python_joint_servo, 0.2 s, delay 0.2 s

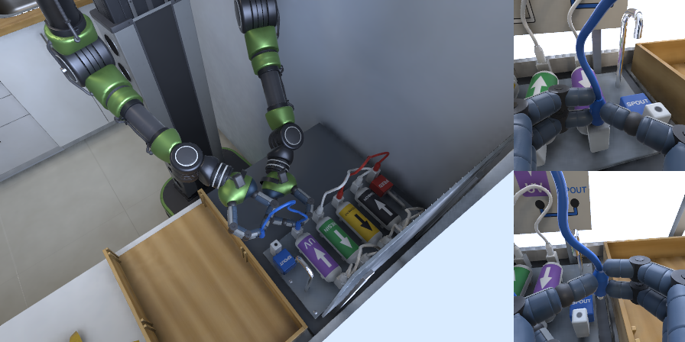R joints -4 -18 92 89 -23 1, 542 -183 162, 94 -22 -27, -20 -98 8, 5, tips 0 -10 126, 12 12 130, -12 12 131. L joints -29 6 53 110 -34 -28, 568 -88 89, 91 -33 -25, -37 -92 -10, 5, tips 0 9 126, 12 -12 131, -12 -13 132. Torso joints 786. Base. Camera 744 -357 808, -42 36 -83, 69 72 -4
right.servo_j([-0.073, -0.311, 1.601, 1.559, -0.409, 0.019])
right.gripper.move(0.005)
right.move_thumb(0.000, -0.010, 0.126)
right.move_index(0.012, 0.012, 0.130)
right.move_middle(-0.012, 0.012, 0.131)
left.servo_j([-0.499, 0.110, 0.928, 1.915, -0.592, -0.484])
left.gripper.move(0.005)
left.move_thumb(0.000, 0.009, 0.126)
left.move_index(0.012, -0.012, 0.131)
left.move_middle(-0.012, -0.013, 0.132)
torso.move(0.786)
base.move(0.000, 0.000, 0.000)

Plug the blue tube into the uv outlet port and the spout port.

right.servo_j([-0.071, -0.308, 1.600, 1.551, -0.412, 0.027])
right.gripper.move(0.000)
right.move_thumb(0.000, -0.001, 0.121)
right.move_index(0.012, 0.002, 0.124)
right.move_middle(-0.012, 0.000, 0.124)
left.servo_j([-0.501, 0.147, 0.818, 2.005, -0.615, -0.588])
left.gripper.move(0.000)
left.move_thumb(0.000, -0.006, 0.116)
left.move_index(0.012, 0.004, 0.121)
left.move_middle(-0.012, 0.004, 0.121)
torso.move(0.785)
